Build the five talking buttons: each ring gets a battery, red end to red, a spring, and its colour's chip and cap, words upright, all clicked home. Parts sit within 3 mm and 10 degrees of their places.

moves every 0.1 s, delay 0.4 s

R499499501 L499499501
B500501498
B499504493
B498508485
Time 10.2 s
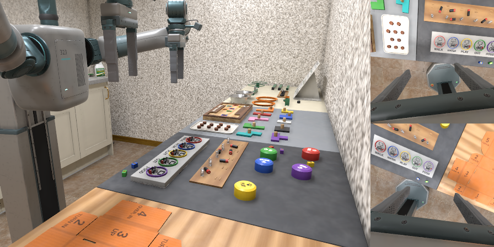C516 R459524436500600500484500401128e408470369 L492537530500600500484500401128e489490612

B497512477
B496516470
B495521463
B494524455
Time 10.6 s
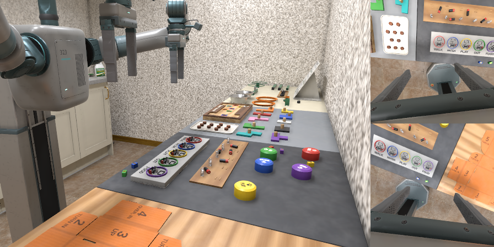C516 R457524435500600500482500402128e405470370 L492537528500600500482500402128e491490611

B494528448
B494531443
B493534437
B493536432
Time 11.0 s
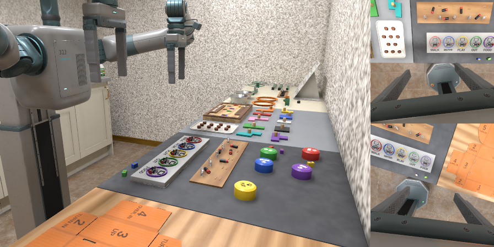C516 R447524434500600500471500404128e388470374 L491537523500600500472500404128e499490605

B492539428
B492541424
B492543420
B492545417
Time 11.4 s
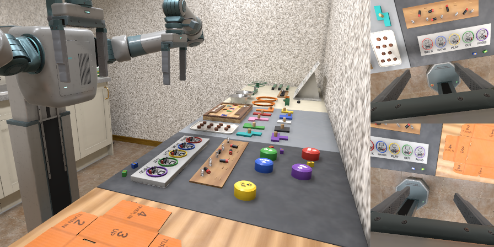C516 R432524434500600500457500410128e368470382 L490537515500600500457500410128e508490597

B492546415
B491546414
B491546413
B491547413
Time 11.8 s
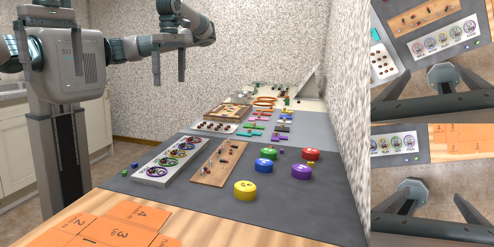C516 R407524439500600500435500424128e330470408 L484537503500600500435500424128e524490575

B492547414
B492546416
B492544418
B492542421
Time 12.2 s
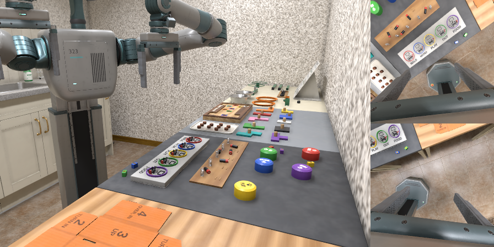C516 R385524450500600500418500443128e302470440 L476537493500600500418500442128e532490553

B492540424
B492538428
B493536433
B493534439
